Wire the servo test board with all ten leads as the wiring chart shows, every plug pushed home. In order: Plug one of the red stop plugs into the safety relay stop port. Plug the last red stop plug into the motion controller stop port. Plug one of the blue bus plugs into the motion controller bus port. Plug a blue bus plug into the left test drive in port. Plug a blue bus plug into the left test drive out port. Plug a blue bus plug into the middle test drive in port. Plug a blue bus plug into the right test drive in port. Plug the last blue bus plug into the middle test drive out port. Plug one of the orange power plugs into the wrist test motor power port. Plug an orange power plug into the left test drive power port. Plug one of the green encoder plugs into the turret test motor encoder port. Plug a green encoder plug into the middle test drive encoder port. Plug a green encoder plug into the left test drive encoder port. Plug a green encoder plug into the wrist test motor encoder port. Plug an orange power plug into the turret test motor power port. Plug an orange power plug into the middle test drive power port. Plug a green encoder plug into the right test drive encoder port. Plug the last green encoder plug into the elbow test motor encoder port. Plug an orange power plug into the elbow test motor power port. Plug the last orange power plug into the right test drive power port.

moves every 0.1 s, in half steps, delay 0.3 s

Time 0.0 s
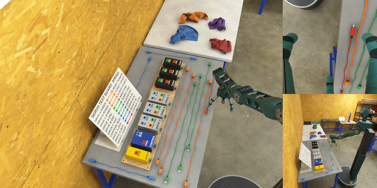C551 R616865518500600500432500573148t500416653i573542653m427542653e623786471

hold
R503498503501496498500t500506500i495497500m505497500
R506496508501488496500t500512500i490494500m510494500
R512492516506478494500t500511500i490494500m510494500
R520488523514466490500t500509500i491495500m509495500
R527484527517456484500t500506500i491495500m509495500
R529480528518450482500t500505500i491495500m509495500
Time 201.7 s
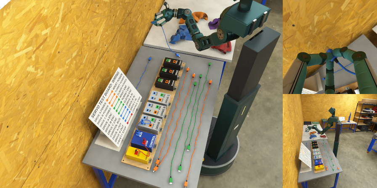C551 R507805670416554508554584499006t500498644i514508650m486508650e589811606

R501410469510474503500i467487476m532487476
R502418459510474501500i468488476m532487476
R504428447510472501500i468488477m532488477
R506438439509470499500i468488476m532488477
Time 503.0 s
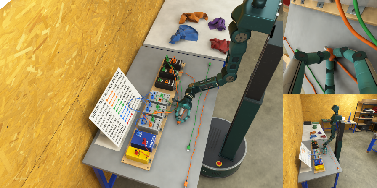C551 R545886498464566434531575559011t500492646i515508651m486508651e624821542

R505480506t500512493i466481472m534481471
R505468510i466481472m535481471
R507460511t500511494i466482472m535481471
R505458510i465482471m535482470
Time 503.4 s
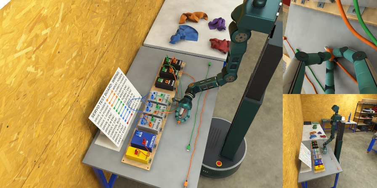C551 R546885498464567434532575559009t500494645i514508650m486508651e625821542

R505464510i465482471m535482470
R504474507i465482471m535482470
R501484504i465482471m535482470
Ri465482471m535482470
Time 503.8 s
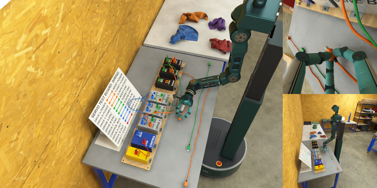C551 R547877500464567435532575559009t500495645i514508650m486508651e631821542

Rt500510494i465483471m536482470
Ri465483471m536483470
Ri464483471m536483470
R498498499504498501500i464483471m536483470
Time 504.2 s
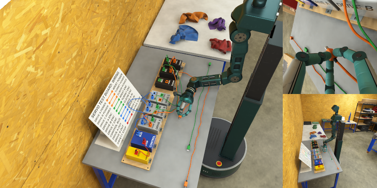C551 R547874501464567434532575559009t500495645i514508650m487508651e633820541

R494492500510494503500i464483471m536483470
R485484502519486506500i464484470m536483469
R476478503531478507500i464484470m536483469
R468472503540472506500t500509494i464484470m537483469
R463466503546468506500t500509495i464484471m537483469
R461462503551468505500i463484470m537484469
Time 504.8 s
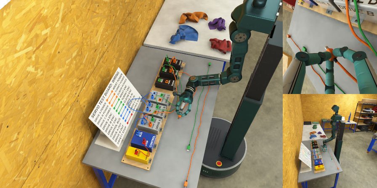C551 R546872501466571438527571566009t500495645i514508650m486508651e631820541

R462460501553470504500i463484470m537484468
R462460501554474500500i463484470m537484468
R462460501557476497500t500508495i463484470m537484468
R462460501558480495500i463484469m537484468
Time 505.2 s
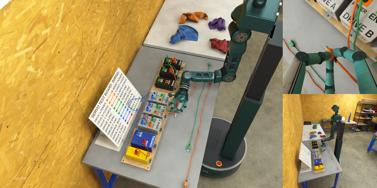C551 R539866502474587457506546589009t500494646i514508650m487508651e621821543

R462460501559484493500i463484470m538484468
R462462501559490491500t500508496i463484469m538484468
R461464503560494489500i463484469m538484467
R460472502560498489500t500507496i462484469m538484467
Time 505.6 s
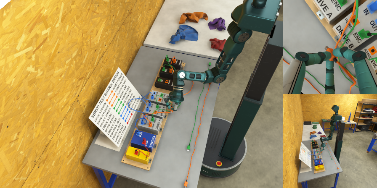C551 R531858504479598492489506599009t500494646i514508650m487508651e603819539

R457482504557500490500i462484469m538484467
R456494501546500493500t500507496i462484469m538484467
R453506498535500496500i462484469m538484467
R451518496521500498500i462484468m538484466
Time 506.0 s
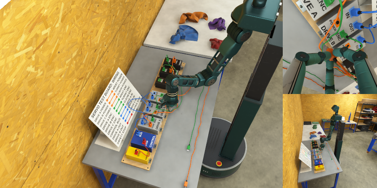C551 R523851505486593534483464592009t500494646i514508650m487508651e585812527

R452528492509500499500t500506497i462484468m539484466
R459530490i462484468m539484466
R469528491i462485468m538484467
R481524494i462485468m538484467
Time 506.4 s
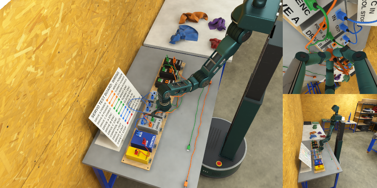C551 R512852505490580559482441578009t500494646i514508650m487508651e571800516

R489516496t500515490i466480473m534480472
R494508498
R498504499
Rt500515490i466480472m535480471
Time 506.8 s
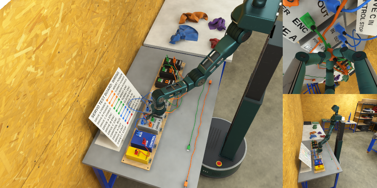C551 R506857504490580559482440578009t500494646i514508650m487508651e567796514

hold
hold
R500504500
R500508500501498502500
R500512500
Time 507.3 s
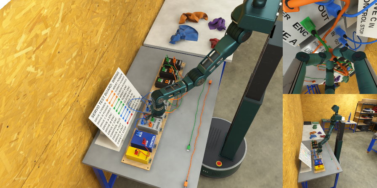C551 R505858503490581558482441579008t500495646i514508651m486508651e566795514

R501516498501498502500
R501518498499498502500
R500518500499498502500
R501516502500498500500
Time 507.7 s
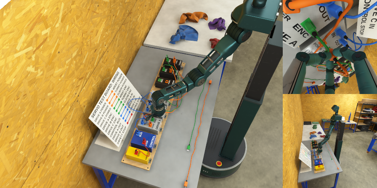C551 R505860503488580559482440578008t500495646i514508651m486508651e567795514

R500512500
R500508500
R500506500
hold
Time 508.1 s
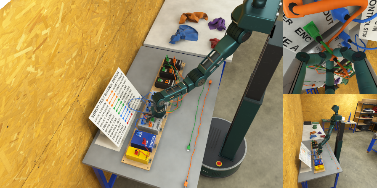C551 R505864503487580559481440578008t500495646i514508651m486508651e567796514

hold
R499506502t500518487i462478466m538478465
R499510502498500501500t500520485i460477462m540477461
R499514502t500521484i459476461m541476460
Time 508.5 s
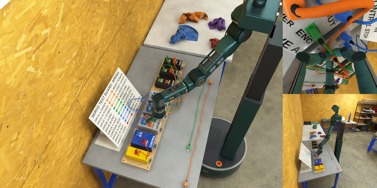C551 R505865503487580559481440578008t500495646i514508651m486508651e566795514

R501518504498500501500
R499520504
R498524506
R498526506
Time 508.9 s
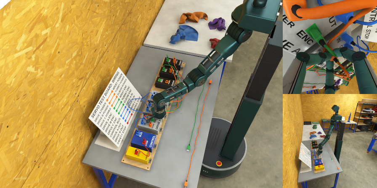C551 R505866503486580558482441578008t500496645i514508651m487508651e567796514

R498528508499500498500
hold
hold
R499508504t500517487i460477462
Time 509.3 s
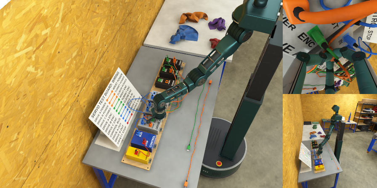C551 R505868503485581557482441579007t500497644i514508651m487508651e566795514

R500502500t500509494i468481475m532481474
R500500500t500492504i488493493m512493493
Rt500480508i505503501m495503501
Rt500477508i508504501m492504501
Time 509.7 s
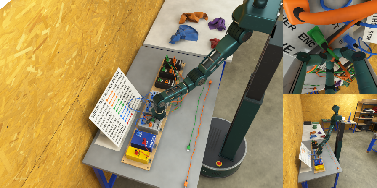C551 R505868503486581557482441579006t500498644i514508651m487508651e566795514

Rt500479507i508505502m492505501
R501498496t500479507i505503501
R503494490t500478506i501501500m499501500
R505484483t500479506
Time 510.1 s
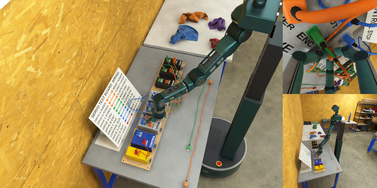C551 R505867504486581557482441579022t500487648i519511652m481511652e567796514

R505474478t500481505
R504466480t500489503
R505464485t500496501
R505472489t500503500
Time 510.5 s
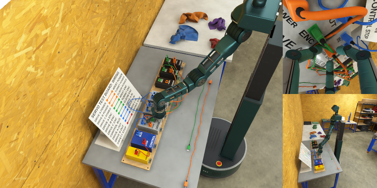C551 R505864502486581557482441579038t500469654i522513652m478513652e567796514

R502482492t500511498
Rt500512497
Rt500509498
R500500500
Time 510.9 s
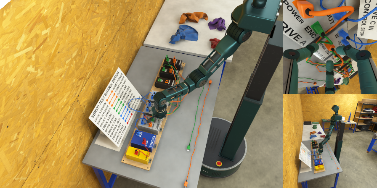C551 R506858498486581557481442579041t500464655i522513652m478513652e568796512

hold
R502498501
R507496496498500501500
R516490490492500500500
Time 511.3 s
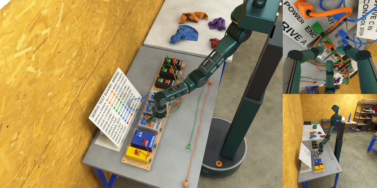C551 R506857498486581557481441579034t500475653i522513652m478513652e568796512

R529482482483500501500
R541478475476500503500
R552480466467500505500
R559486457456498506500
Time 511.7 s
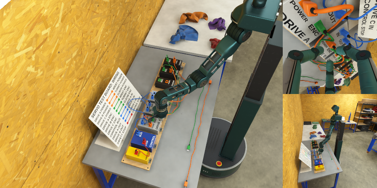C551 R508855496486583553482445581034t500476653i522513652m478513652e570797513

R562498454450498506500
R562510454446498506500
R558520453442500505500
R556528452442502505500
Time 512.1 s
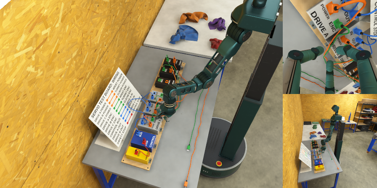C551 R520852488482594529482468593033t500476653i522513652m478513652e580807519

R556534454443508503500
R555538456441510501500
R555540456442514499500
R555540458445518496500
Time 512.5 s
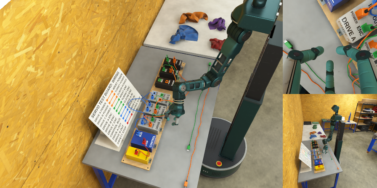C551 R532857476478597489483508598033t500476653i522513652m478513652e596816529

R554542460450520493500
R553544462455522490500
R550544465462522486500
R545544468469520484500
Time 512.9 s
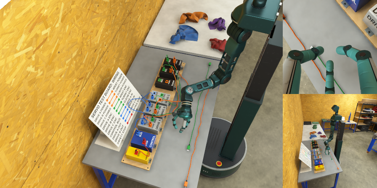C551 R544864466477586454495547588033t500476653i522513652m478513652e613821539

R540542472477518487500
R534536477483516488500
R524526484490510491500
R516518490494506492500
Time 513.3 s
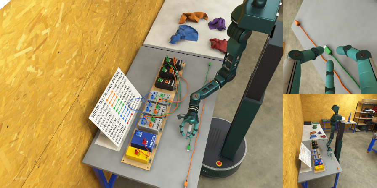C551 R554873459477574437514567573033t500476653i522513652m478513652e621821543

R508508494
hold
hold
hold
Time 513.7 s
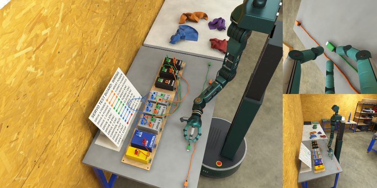C551 R559878456477571434523570567033t500476653i522513652m478513652e622821544

R497504495
R493508488
R492514479500498500500
R489518474500496500500
R491522474
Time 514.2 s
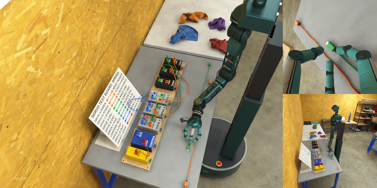C551 R559879455477571434523570567033t500476653i522513652m478513652e622821544

R492520479
R496516486
R498512493t500503500i498499500m502499500
R499508498t500506500i496498500m504498500
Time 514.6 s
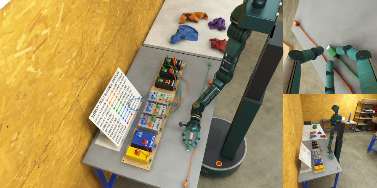C551 R557883450478571433522570567033t500476653i522513652m478513652e616821539

R500504500498500499500m504498500
R500506500i496498500m504498500
R500506500t500503499i497498499m503498499
Rt500508496i491495496m509495496
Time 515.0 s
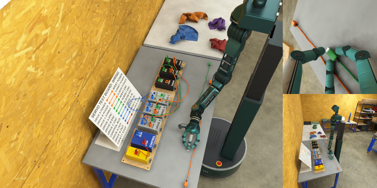C551 R556885448478571433522571567027t500480653i519511652m481511652e614821536

Rt500499500i499500501m501500501
Rt500497501
Rt500499502i502501501m498501501
Rt500503500
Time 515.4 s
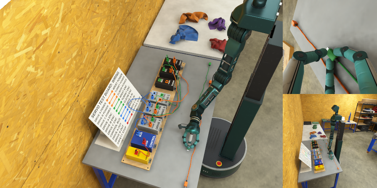C551 R556886448478570432522571567017t500486650i515509651m485509651e613821536

Rt500505500i502501500
Rt500505500
hold
Rt500504500
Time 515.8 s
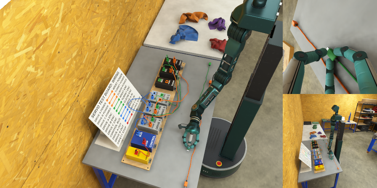C551 R556886448478570432522571567018t500485652i516509652m484509652e613821536

Rt500504500
Rt500504500
Rt500505500
Rt500503498i496498498m504498498
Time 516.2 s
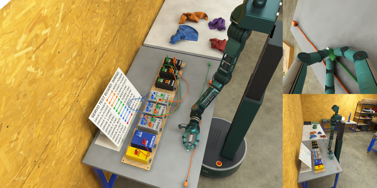C551 R556886448478570432522571567015t500490652i516509652m484509652e613821536

Rt500507495i489494495m512493494
Rt500512491i481489489m519489489
R500500500t500512492i481489488m520489488
R501494502t500509495i481489489
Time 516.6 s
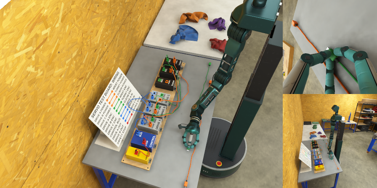C551 R556886448478570432522571567011t500495652i516509651m485509652e613821536

R503486505t500506497m520489488
R501474509i480489488
R503464511m520489487
R505458512i480489487m520489487
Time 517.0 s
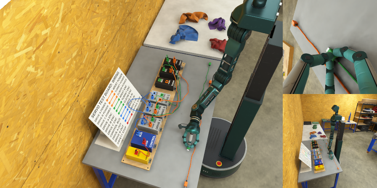C551 R556885449478571433522571567006t500500648i515508651m486508651e613821536

R505458512t500504497i480490487m521489487
R501468509t500504498i479490487m521490487
R501480504i479490487m521490487
R501490502i479490487m521490487
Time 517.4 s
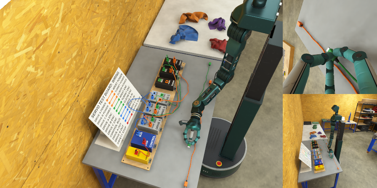C551 R557877451478571433522571567006t500500648i515508651m486508651e618821540

Rt500504498i479490487m521490487
Ri479490487m522490487
Rt500503498i479490487m522490486
Ri479491487m522490486 B500500499
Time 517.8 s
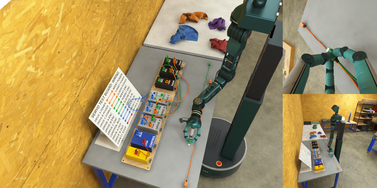C551 R557874452478571433522571567006t500500648i515508651m486508651e620821543

Ri478491487m522491486 B495500491
Rt500503499i478491487m522491486 B487500476
R500498500i478491487m522491486 B477501459
Rt500502499i478491487m522491486 B470502444
Ri478491486m523491486 B464502435
Ri477491486m523491486 B462502431
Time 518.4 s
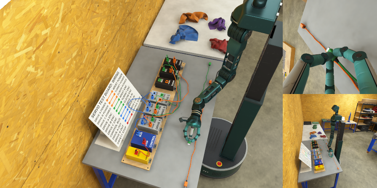C551 R557874453476570433524571566006t500499648i515508651m486508651e623821542

R500502500i477491486m523491486 B461503430
Ri477492486m523492486 B464502434
Ri477492486m523492486 B470502445
Rt500501500i477492486m523492486 B477501458
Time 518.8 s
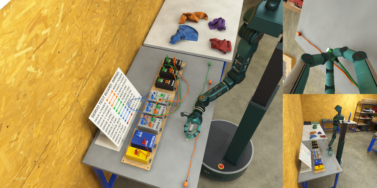C551 R557873462465570438535571561006t500499648i515508651m486508651e637821537

R498500501i477492486m524492486 B485501474
R498500501i477492486m524492486
R498500499i477492486m524492486
Ri476492485m524492485
